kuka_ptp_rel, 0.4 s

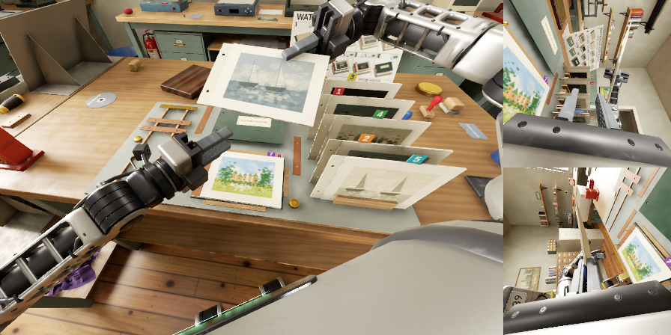R joints 89 63 -87 74 -16 84 -12, 474 -241 279, -8 96 -25, 29 -22 -93, 3. L joints 32 35 -59 128 22 -23 -79, 385 -66 176, 45 -89 -5, -19 -15 97, 33. Torso joints 426. Base. Head -20 52. Camera 111 -26 432, 58 -21 -79, -34 -94 0

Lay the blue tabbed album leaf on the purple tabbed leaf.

R: PTP_REL {A1 -1.86, A2 -0.51, A3 -0.23, A4 0.50, A5 2.14, A6 -1.15, A7 1.07}
R: GRIP(0.0)
L: PTP_REL {A1 -8.22, A2 -0.45, A3 4.38, A4 -0.67, A5 -2.18, A6 15.80, A7 1.45}
